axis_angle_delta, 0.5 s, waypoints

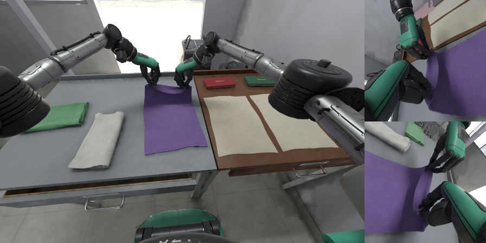R 668 -61 891, 0 4 -100, 26 96 4, 0, tips 10 38 124, 22 51 126, 4 55 126, -13 48 122, -28 49 110. L 669 76 916, 1 -4 -100, -28 96 -4, 0, tips 13 -36 125, 20 -52 126, 4 -50 125, -12 -47 122, -28 -49 109. Base. Head -5 42. Camera 148 -7 1264, 63 -6 -78, -9 -100 1

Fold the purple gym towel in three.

right position: -1.4 0.0 -0.2; rotation: -0.25 0.01 0.97 2.7; gripper: 0.0; thumb: 0.8 2.9 -1.3; index: -0.2 -1.8 -0.8; middle: 0.1 -0.9 -0.4; ring: 0.0 -0.1 0.0; little: 0.0 0.0 0.0
left position: -1.8 0.2 -0.6; rotation: 0.54 0.23 -0.81 1.7; thumb: 0.6 -3.2 -1.4; index: -0.1 1.8 -0.8; middle: 0.1 0.8 -0.4; ring: 0.0 -0.1 0.0; little: 0.0 0.0 0.0
head: -0.1 0.1
